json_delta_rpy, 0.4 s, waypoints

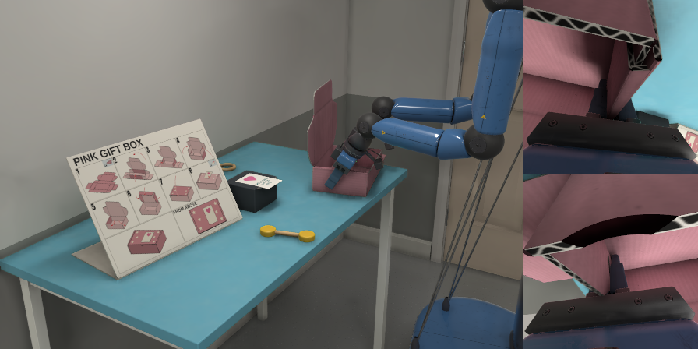R 513 -129 20, 48 1 -88, 0 100 1, 7. L 510 111 34, 50 -6 -86, 1 100 -7, 16. Base. Camera 94 1749 697, 34 -87 -35, -93 -36 -2

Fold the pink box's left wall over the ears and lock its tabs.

{"right": {"position": {"x": -3.0, "y": -0.9, "z": -15.3}, "rotation": {"roll": -0.5, "pitch": 0.0, "yaw": 0.5}, "grip": 0.00}, "left": {"position": {"x": 2.9, "y": 0.5, "z": 0.7}, "rotation": {"roll": 3.4, "pitch": 0.1, "yaw": -0.3}, "grip": 0.11}, "base": {"forward": 0.0, "left": 0.2, "turn_left": 0.0}}
